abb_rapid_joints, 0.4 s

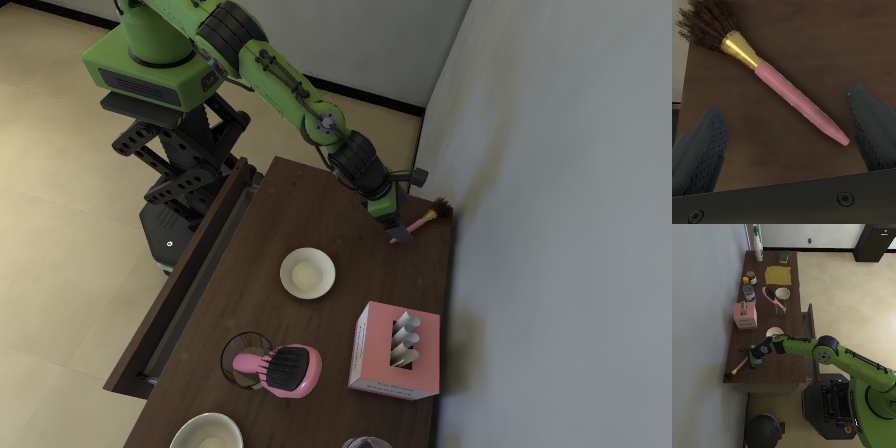R joints 34 81 28 45 -1 27 132, 665 -201 241, 62 14 -78, 21 -98 0, 88. Torso joints 225. Camera 562 -643 842, -5 53 -85, 96 27 11
MoveAbsJ [34.0,80.9,27.7,45.4,-1.2,26.6,132.2], vmax, fine, tool0;
g_MoveTo 88.1;
Set_torso [225.2];

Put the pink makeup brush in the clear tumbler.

MoveAbsJ [32.9,83.1,27.7,45.2,-0.8,24.2,132.0], vmax, fine, tool0;
g_MoveTo 62.1;
